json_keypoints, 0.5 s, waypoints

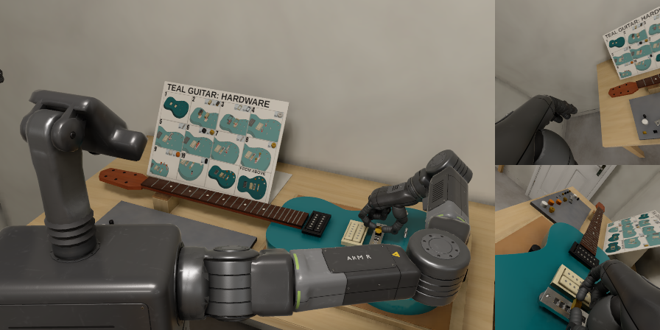R 400 -548 82, 4 9 -99, 40 91 10, 3, tips 18 34 106, 18 59 108, 7 45 63, -10 43 56, -22 42 51. L 389 268 461, 1 -1 -100, -100 0 -1, 96, tips 15 12 123, 21 -106 124, 4 -106 125, -13 -107 122, -28 -104 102. Base. Camera -529 -263 817, 86 2 -51, 1 -100 -2
{"right": {"points": [395.2, -559.5, 201.7, 395.7, -558.6, 81.1, 405.0, -537.6, 83.5], "thumb": [17.8, 33.5, 106.0], "index": [18.4, 58.6, 107.6], "middle": [6.6, 44.8, 62.7], "ring": [-10.2, 42.6, 55.7], "little": [-22.1, 42.0, 50.8]}, "left": {"points": [388.0, 268.4, 580.5, 330.8, 267.6, 460.1, 446.8, 267.5, 460.9], "thumb": [15.0, 12.0, 123.1], "index": [21.1, -105.7, 124.2], "middle": [4.0, -106.2, 125.3], "ring": [-12.6, -106.9, 121.5], "little": [-28.2, -104.4, 102.2]}, "base": [0.0, 0.0, 0.000]}

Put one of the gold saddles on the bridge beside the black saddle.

{"right": {"points": [396.1, -557.4, 197.6, 397.0, -555.7, 77.2, 405.1, -537.5, 79.1], "thumb": [18.0, 38.1, 103.4], "index": [19.4, 52.7, 104.7], "middle": [6.6, 44.8, 62.6], "ring": [-10.7, 42.1, 56.2], "little": [-21.7, 42.0, 50.6]}, "left": {"points": [387.9, 268.5, 580.5, 330.6, 267.6, 460.2, 446.6, 267.5, 460.9]}}
